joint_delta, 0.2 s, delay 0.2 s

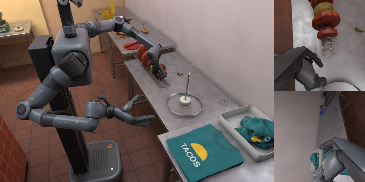R joints -56 16 40 138 -93 23 -108, 360 -426 1200, 92 39 8, 38 -82 -42, 96, tips 17 -13 122, 29 106 123, 6 107 125, -18 107 121. L joints 75 54 -93 79 -100 55 -6, 637 158 953, 57 -45 -68, 32 -65 69, 16, tips 16 -24 124, 25 -68 125, 6 -43 75, -13 -40 67. Torso joints 772. Base. Camera 225 -1040 1775, 13 78 -61, 98 -18 -2

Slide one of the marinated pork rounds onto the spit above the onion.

R500501500500500500500500 L559506447523434626508501t500500500i500499500m500500499r500500500 B500500500
